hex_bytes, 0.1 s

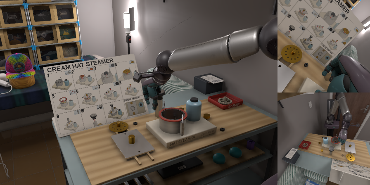R 38 450 912, 6 100 5, -44 -2 90, 23, tips 15 21 124, 15 73 125, 6 44 71, -10 41 62, -22 40 56. Base. Camera 586, -1 40 92, 100 2 0

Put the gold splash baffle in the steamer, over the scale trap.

8EB8AF85C800800800C298008008008008008008007FE81D8008008008007FE80C800800800
